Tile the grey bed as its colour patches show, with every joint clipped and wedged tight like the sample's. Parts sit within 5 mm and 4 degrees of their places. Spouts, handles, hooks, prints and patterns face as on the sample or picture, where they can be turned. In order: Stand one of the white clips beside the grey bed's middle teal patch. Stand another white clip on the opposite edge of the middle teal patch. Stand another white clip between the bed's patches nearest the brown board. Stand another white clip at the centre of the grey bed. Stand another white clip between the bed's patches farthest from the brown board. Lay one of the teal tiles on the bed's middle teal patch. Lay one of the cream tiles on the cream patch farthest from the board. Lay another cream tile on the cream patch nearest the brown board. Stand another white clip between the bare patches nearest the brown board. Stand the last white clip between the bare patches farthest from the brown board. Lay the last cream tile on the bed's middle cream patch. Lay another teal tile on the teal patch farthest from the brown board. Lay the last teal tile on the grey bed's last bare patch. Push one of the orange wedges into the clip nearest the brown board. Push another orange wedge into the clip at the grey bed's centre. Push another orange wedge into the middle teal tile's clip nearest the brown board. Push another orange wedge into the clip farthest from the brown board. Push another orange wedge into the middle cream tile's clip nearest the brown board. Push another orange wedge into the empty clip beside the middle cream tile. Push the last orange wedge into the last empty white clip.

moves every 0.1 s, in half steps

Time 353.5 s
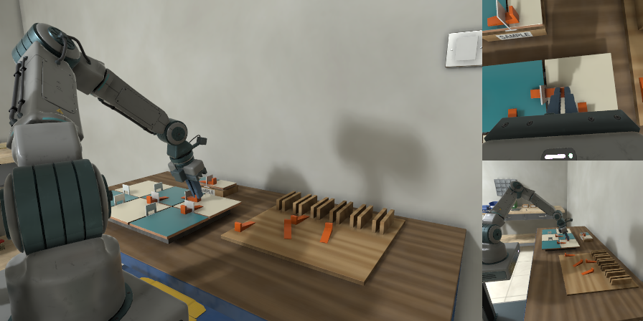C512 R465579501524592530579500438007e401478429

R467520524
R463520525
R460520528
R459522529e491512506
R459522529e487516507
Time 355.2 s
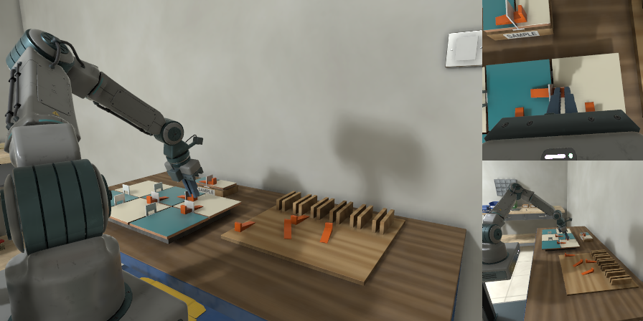C512 R461579503523592531579501439007e398480429

R497504500
R497500500
R497500500
R500500500
hold
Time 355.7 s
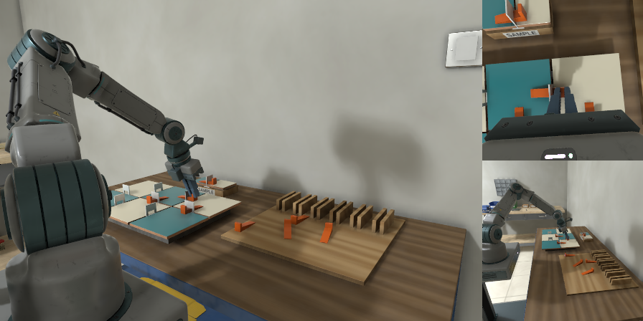C512 R462579503522593531580501440007e398480429

hold
R500500500500500500510
R500500500500500500507
hold
R500500500
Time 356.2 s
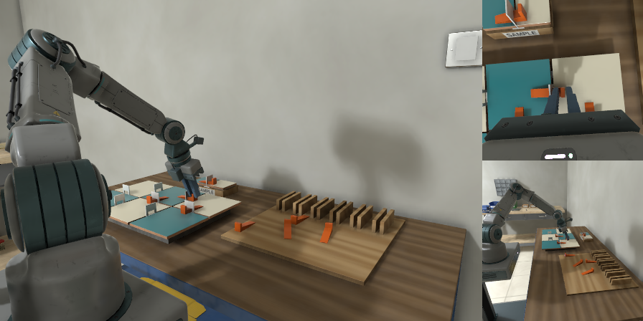C512 R462579503522593530580501440014e398480429

R500494500
R500484500
R501464496500498500500
R506442492500492500500
R516442479497478500510
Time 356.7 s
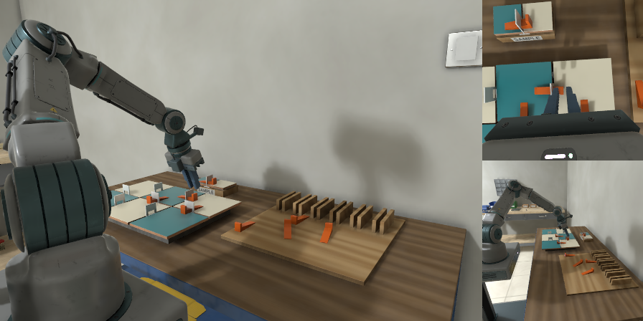C512 R462570502521593531582501443014e399476426

R533464462496460499500
R544490448493444498500
R550506440490436498500
R552514436490432498500
R552518433490430498500
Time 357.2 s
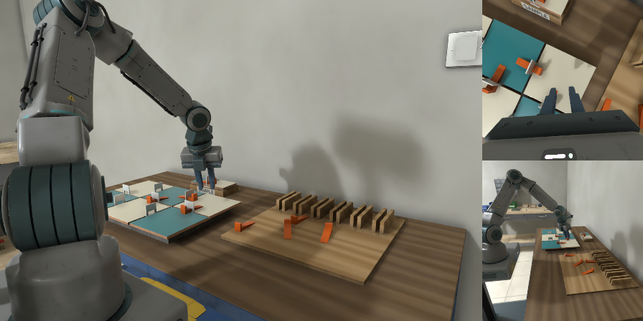C512 R474569487505595532600497494024e419462419

R552518433493430498500
R553520434493430498500
R555520433490430498500
R555518433490430498500
R549518436492434497500
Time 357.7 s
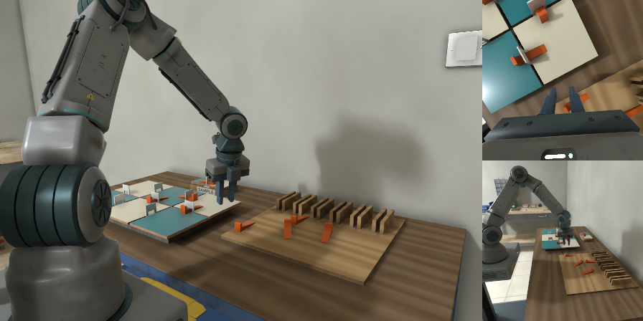C512 R488574470489597523584497555024e440459418

R545520443493442498500
R536520454494454500500
R529520466496466499500
R517520478496478499500
R509518486497488500500
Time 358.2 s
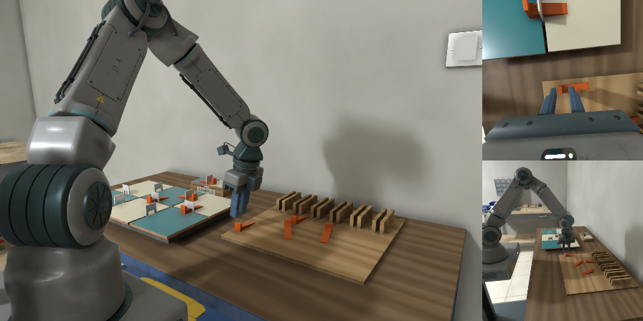C512 R496579460483598514561499579024e450462420

R506512494500494500500
hold
hold
hold
hold
hold
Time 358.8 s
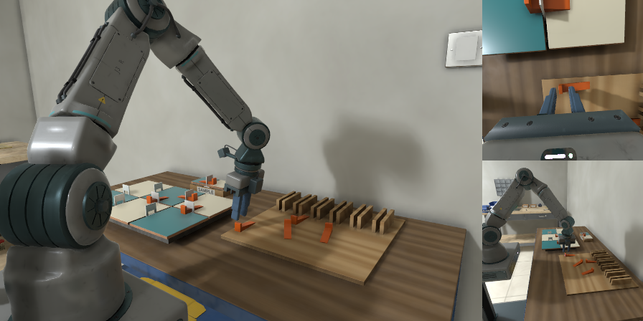C512 R496580460483598514560499580024e451462420

R496508499499500499500
R493514496497498500500
R493522496
R499528496
R500524497
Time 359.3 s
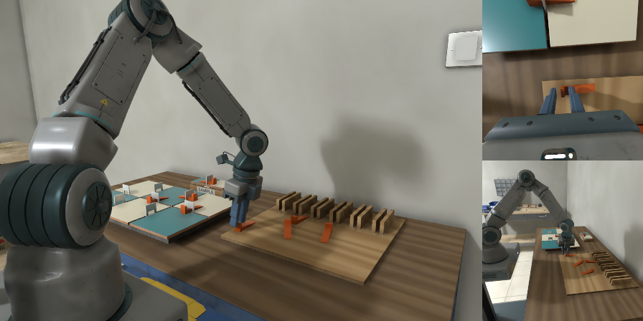C512 R495585459483598512559500581024e452464422

R499514499
R499506499
hold
hold
R500500500500500500476
hold
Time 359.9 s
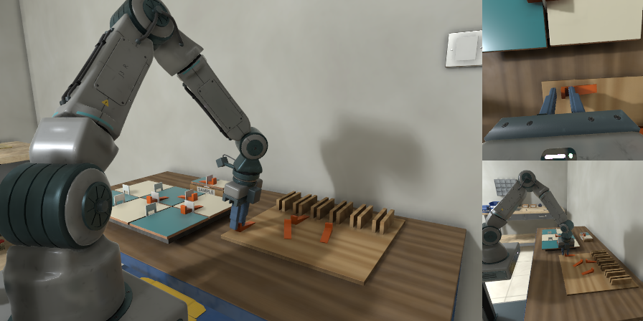C512 R495586459483598512559500581013e452465423

hold
hold
hold
hold
R501492501
R500478500e496486487
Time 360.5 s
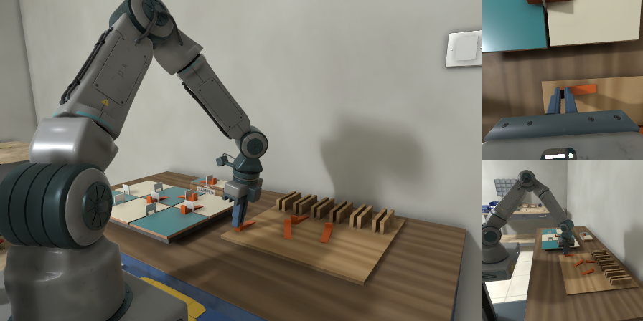C512 R495586459483598512559500581007e452465423

R496454501e488474476
R486438505e475468469
R462440518e462470470
R435454530e452474474
R416472540e448482481
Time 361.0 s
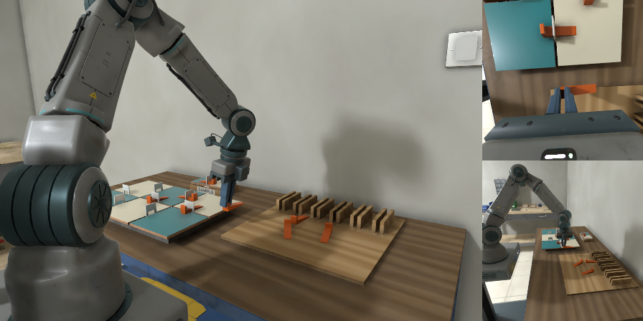C512 R485572463483598512559500581007e444457416

R409484544500502500500e449488488
R405490545
R403490547
R403492547
R405492545
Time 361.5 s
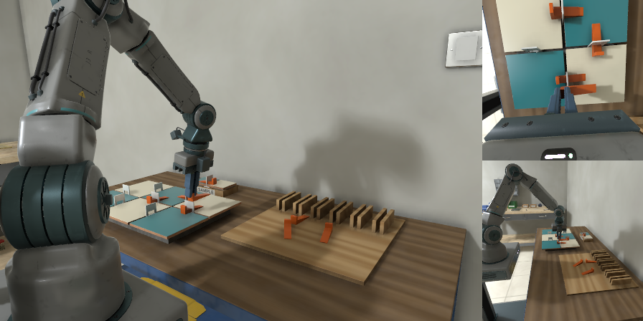C512 R460569476483598512560500580007e431456414

R403494544
R403492544
R403492544
R405492545
R405494545501502501500
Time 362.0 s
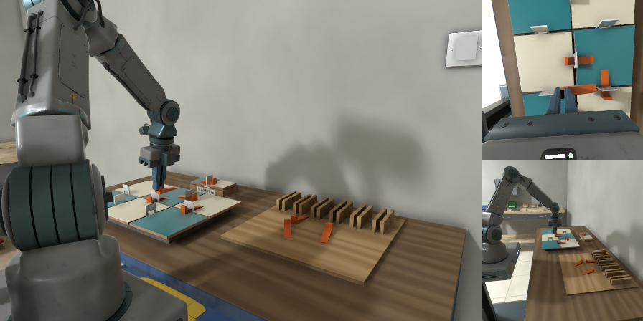C512 R434567488483598512560500580007e418458414

R403492544
R403492544
R403492544
R405494545
R405494545
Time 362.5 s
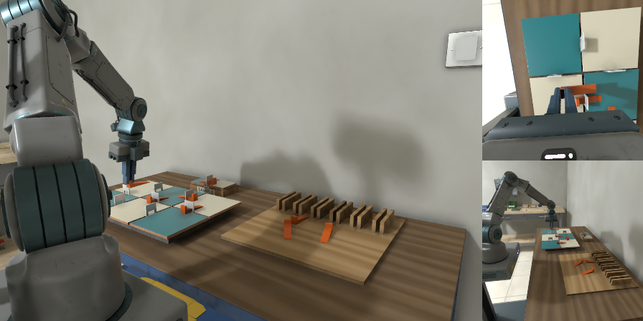C512 R409565500483598513560500580007e406464417

R406496544e462530515
R409504541e464534518
R423522536e467538521
R439538529501502499500e471542522
R460546519e479536521
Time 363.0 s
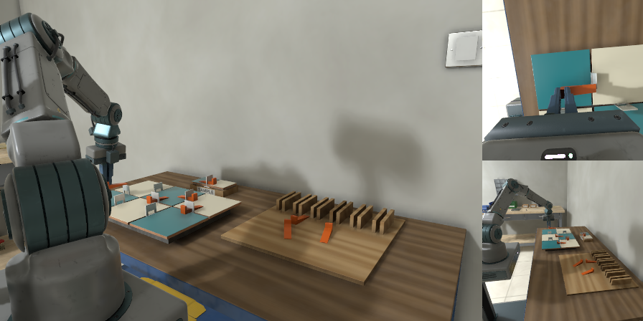C512 R388571509484598513561500579007e396474422

R479546510501500501500
R493534504
R500522500
R500508500
hold
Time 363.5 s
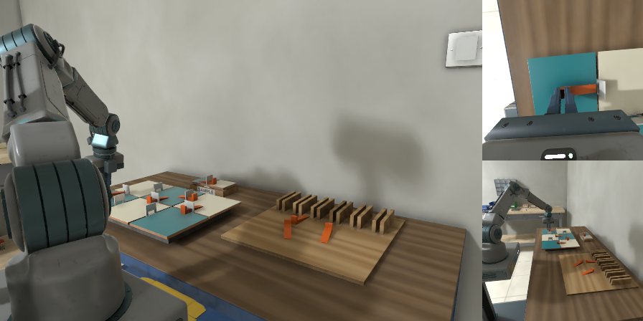C512 R386577510483598513561500579007e395478425

hold
R501500499
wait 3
R500506500501500496500
R503510503503500494500
R507510510503502494500
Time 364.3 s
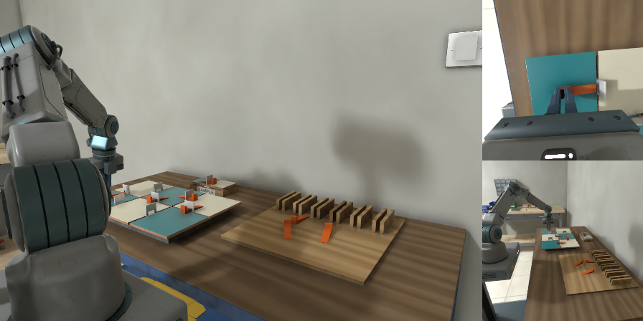C512 R387579510486598514561497579007e394479425

R515506519
R520504523
R521504524
R518506524499500501500
R518510521
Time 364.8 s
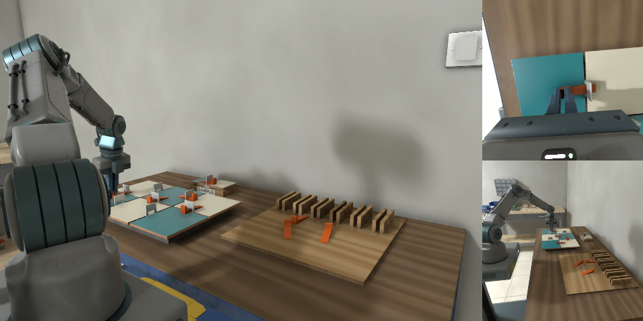C512 R391579516485598514561498579007e395482429

R515512519
R514516517
R515518519
R518518521
R521520527
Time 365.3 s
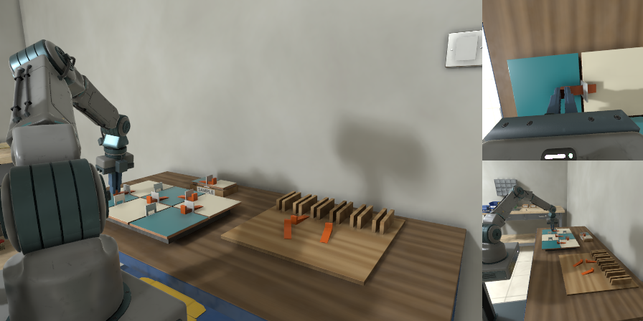C512 R392579518484598512561500579007e397485432

R524520530
R524520527
R522520523
hold
hold
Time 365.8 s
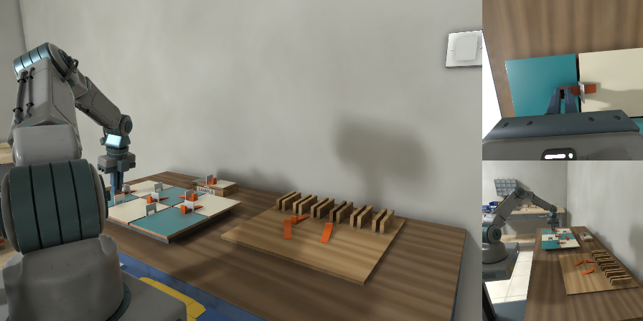C512 R393579519484598512561501579007e398486433

hold
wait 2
R524520524
R528522529
R531522532
R531524532506502494500
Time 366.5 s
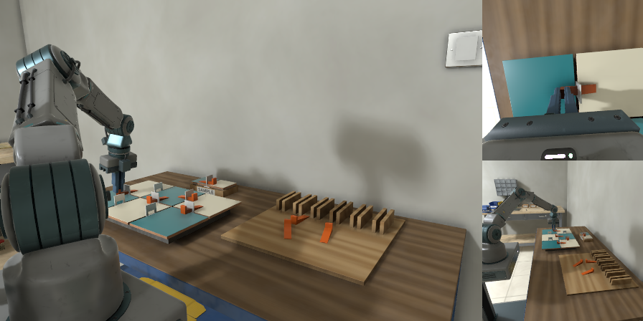C512 R394579521483598512561501579007e399487434

R531524532
R529524530
R527524527
R525524523
hold
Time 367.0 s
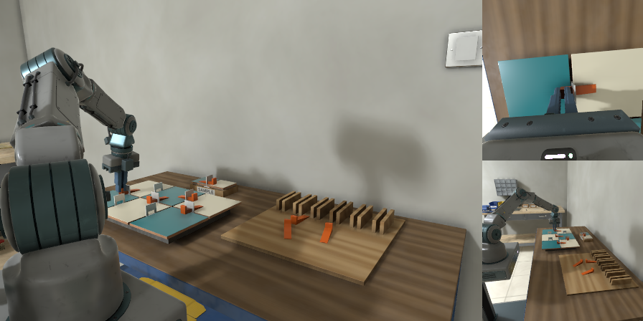C512 R395579522484598512561500580007e400488436

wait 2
R518524516
R514522511504502496500
R507522507503502497500
R503518503500502497500
R501514501
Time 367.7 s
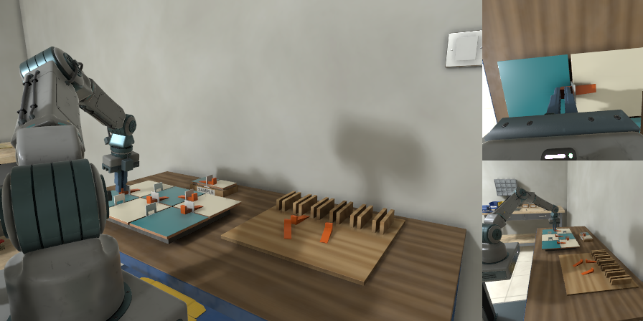C512 R395579522484598512561500579007e400488435

R503508500
R501504501499500499500
R503500500
R501500501
hold
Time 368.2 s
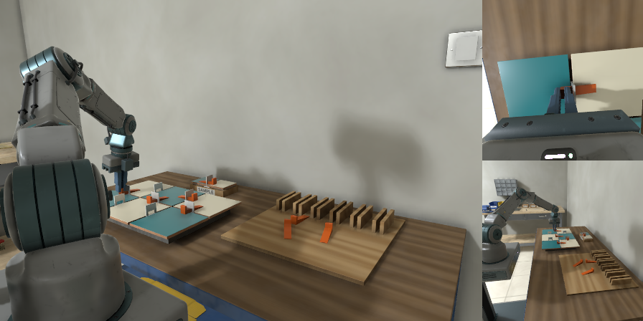C512 R395579522484598512561500579007e399488435

hold
R500500500501500499510
R500500500501500499507
R500502500500500500500
R501500501
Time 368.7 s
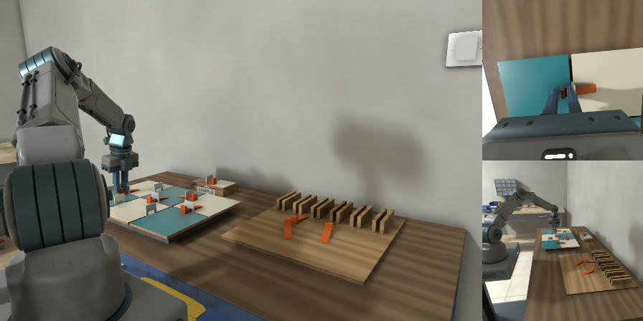C512 R395579522485598512561500579017e399488434

R503492500
R501482499
R504464496
R511442494
R533440485500500500510
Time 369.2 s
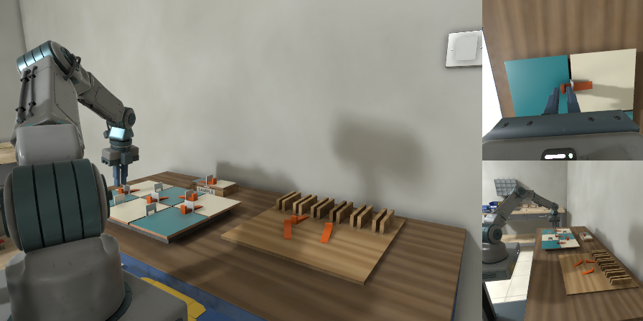C512 R396572522485598512561500579014e400484432

R565456473499498499500e530452479
R592480463497496497500e540456484
R604496457497496497500e541462485
R604506455497496497500e538468488
R604508455499496496500e540472492
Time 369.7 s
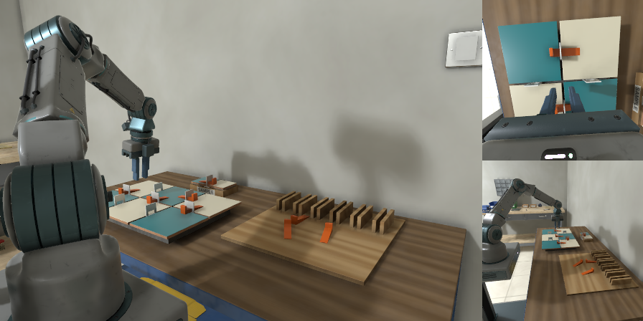C512 R419567512486598510559500581024e409473428

R607508457499496496500
R605508459497498497500
R604508457497498497500
R605508456497496497500
R605508456497496494500
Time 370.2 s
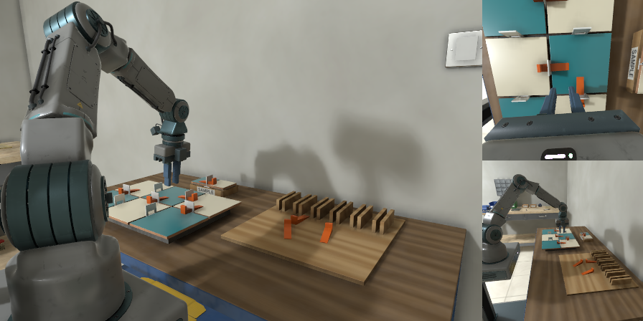C512 R446569501489599509556499583024e420468427

R605508456497496494500
R604508457497496497500
R607508457497496497500
R607510457e555498502
R604508457499498496500e557498501
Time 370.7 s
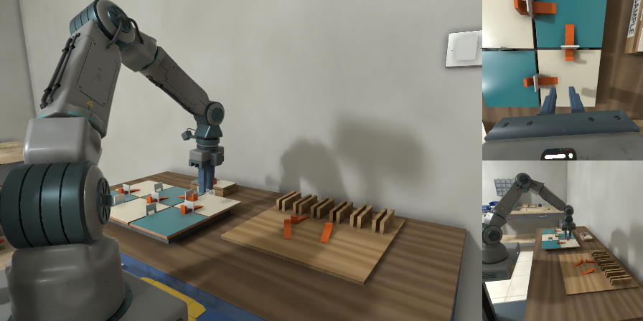C512 R474571489491599506553499585024e433467427

R605508456499496496500
R602508456497496497500
R604508457497496497500
R605508459499496496500
R605508456499496496500
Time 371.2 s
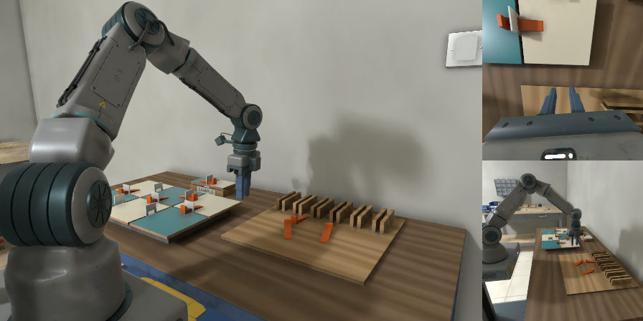C512 R502573478494600504550499586024e448469428

R605508456497496497500
R604508457497498497500
R604508457499498496500
R604508457499496496500
R605508456499496496500e569526494
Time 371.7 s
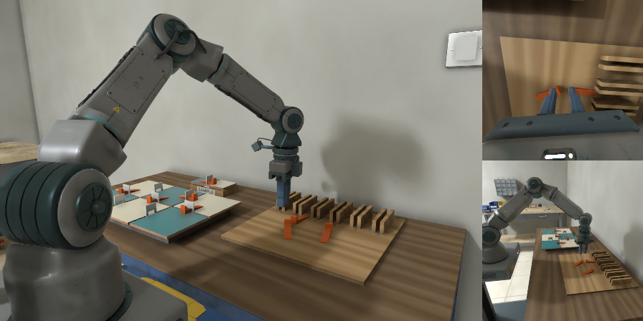C512 R530575466497600502548499588024e464475429

R601510460499496496500e569528491
R594510462
R580512467499498499500
R561516474499498499500
R543520484
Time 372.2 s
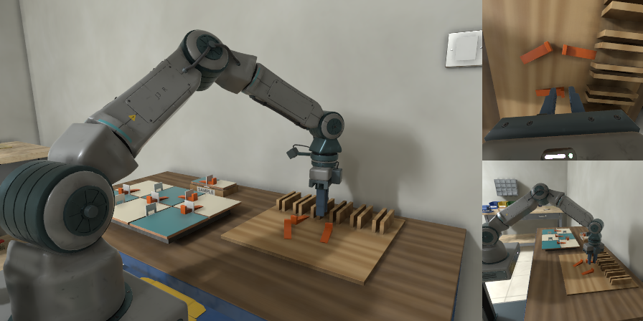C512 R553579457499600501545500589024e480483427

R523518492500498497500
R510512496
R501504499
hold
hold
hold
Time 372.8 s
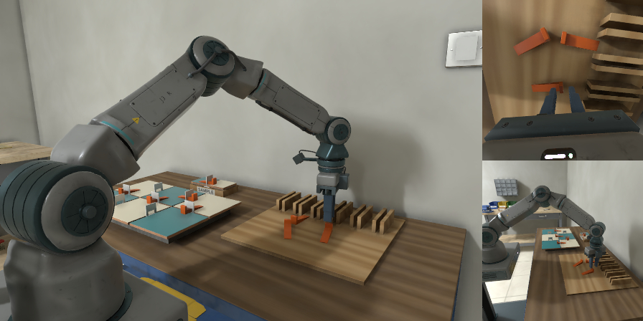C512 R556581456500600501544499590024e482485427

hold
R499506499
R499514496500498500500
R497522494
R499526496500498500500
R499522499
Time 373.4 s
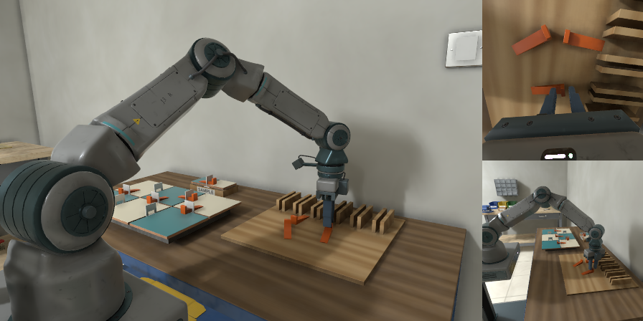C512 R556585455500600501543499590024e482486427

R500514500
hold
hold
R500502500500500500476
hold
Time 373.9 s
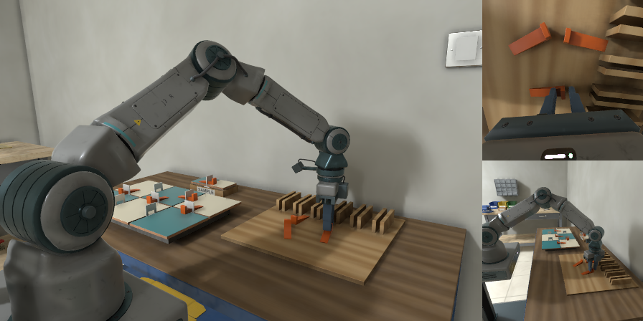C512 R556587455500600501543499590014e483487428

hold
hold
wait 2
R500494500
R499480501
R494454500500502500500
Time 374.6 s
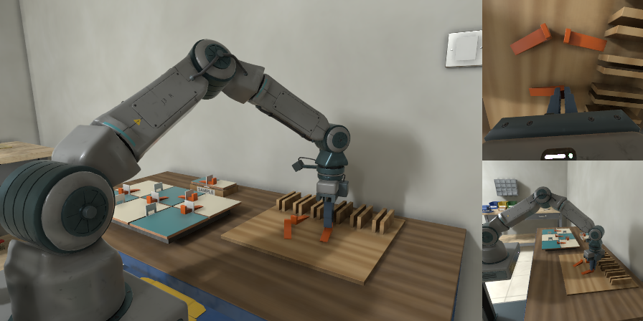C512 R556585455500600501543499590007e482486427

R484436501500508500500
R455442502500522500500e443464508
R424458505500538500500e421460513
R401476510500548500500e412458510
R395488507499550501500
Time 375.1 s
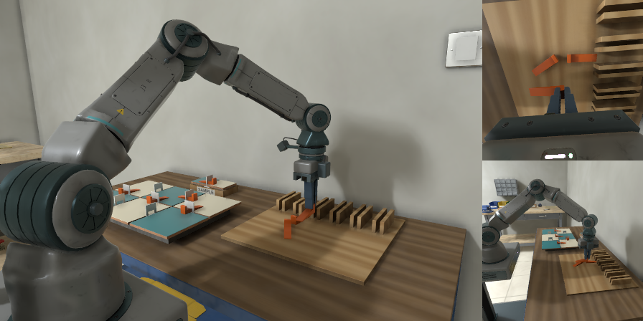C512 R541573456501600501564499577007e466476428

R394496506499552501500
R392498507499552501500
R391498509499554501500
R394498509500554500500
R392498507500552500500
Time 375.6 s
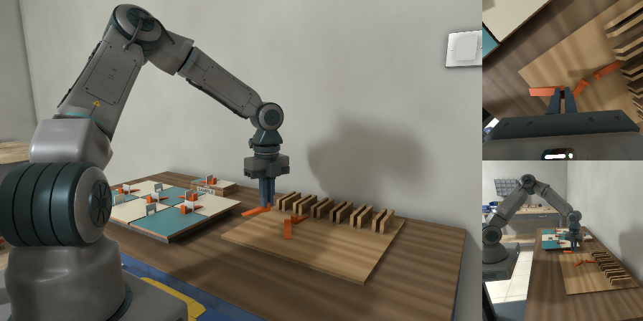C512 R512572458500600501593499538007e442469429

R392498507500552500500
R391498509499554501500
R391498509499554501500
R392498507500552500500e417492475
R392498507501552501500
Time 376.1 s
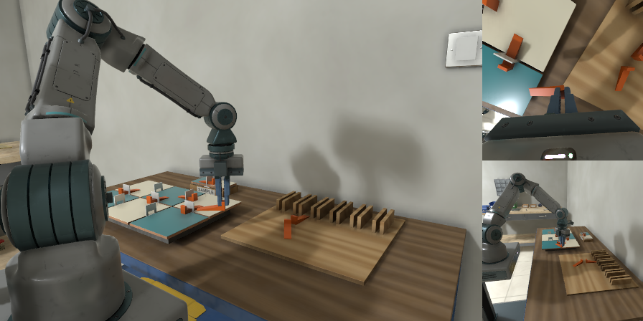C512 R484572460501600500600499490007e418466424

R394498509501552501500
R395502507499552501500
R404508507499548501500
R415514507500542500500
R436522506501532501500
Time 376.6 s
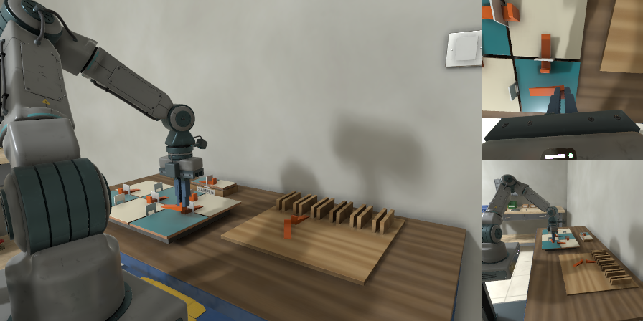C512 R457573462500600500585500448007e397468417

R455530502501522501500
R479528501500512500500
R492520500500506500500
hold
R500502500
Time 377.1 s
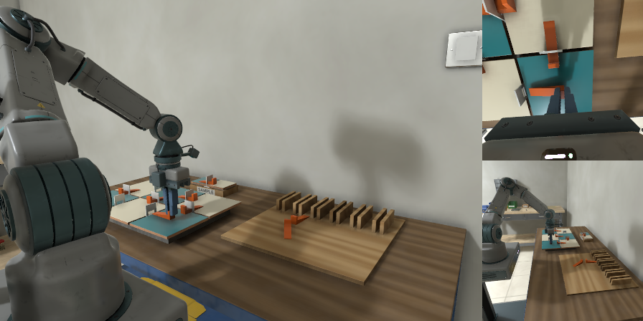C512 R451579462500600500579500439007e393472418

hold
hold
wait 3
R497504503501498501500
R494508506504498504500
R491508508503498506500
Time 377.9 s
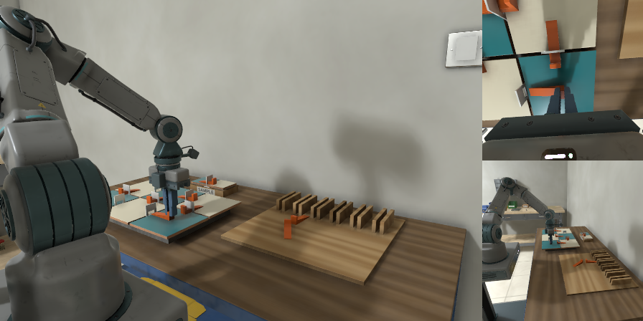C512 R450580463499600501580502439007e393472418

R490506510503498506500
R489504511
R487504510
hold
hold
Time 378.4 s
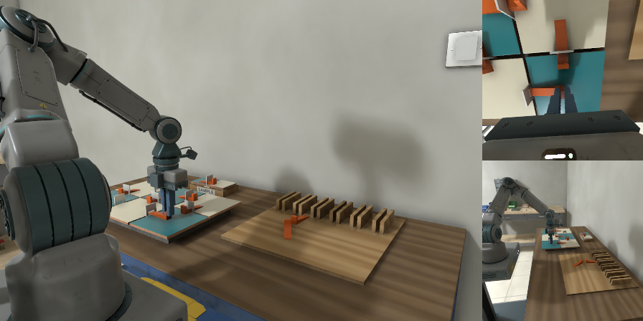C512 R448580465496600502580504440007e394472419

R499504501
hold
hold
R493506504
R487506510
R479506515500500500500
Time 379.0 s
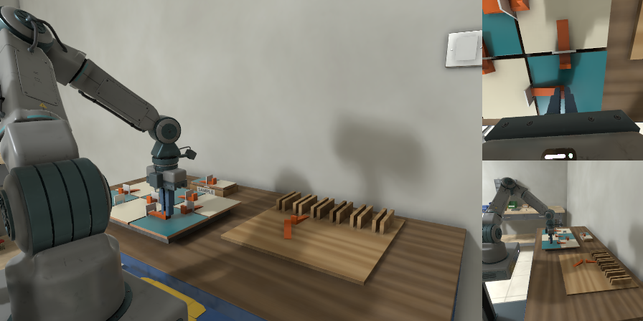C512 R447580466496600502580504440007e393472419

R477508517499500499500
R479512515
R480514514
R480516514501500501500
R479520515
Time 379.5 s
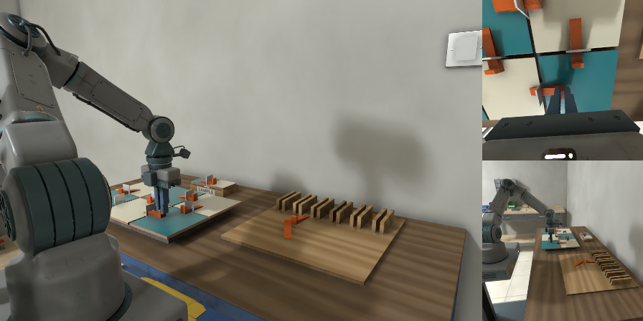C512 R443580469498600501580503440007e390474418

R479520515
R476522518
R473522521
R469522522
R469522522
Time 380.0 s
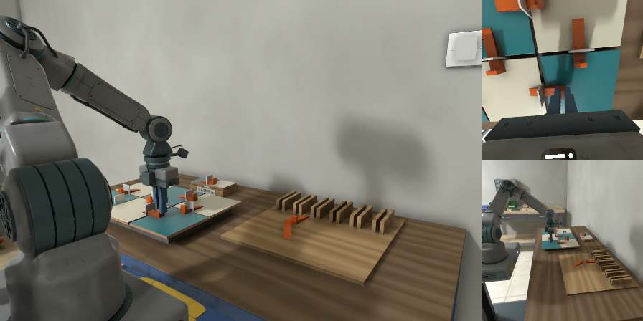C512 R442580470500600500580500440007e388476419

hold
hold
hold
hold
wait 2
R471522519
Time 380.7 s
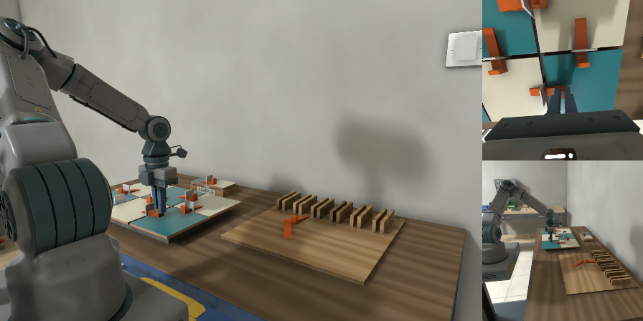C512 R441580471500600500580500440007e388476419

R467522524
R464524526
R464524526
R464524526
R463524525
